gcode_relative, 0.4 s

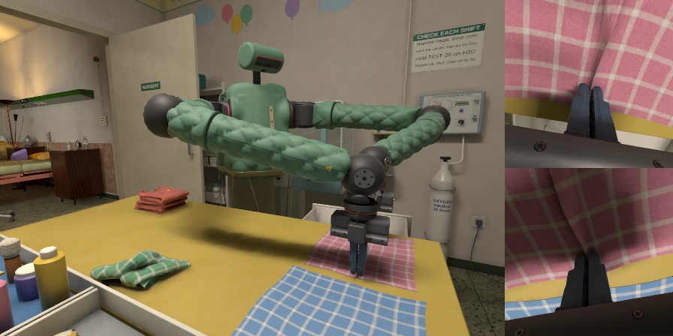R 871 30 833, 1 0 -100, 68 73 0, 3. L 709 179 833, 0 0 -100, -69 -73 0, 2. Base. Camera 1330 -298 1143, -97 20 -16, 21 98 -2

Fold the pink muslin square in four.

T1 G91 G1 X0.1 Y0.2 Z2.9 A0.0 B0.0 C0.0 S5.6
T2 G91 G1 X0.1 Y0.4 Z2.5 A0.0 B0.0 C0.0 S5.4
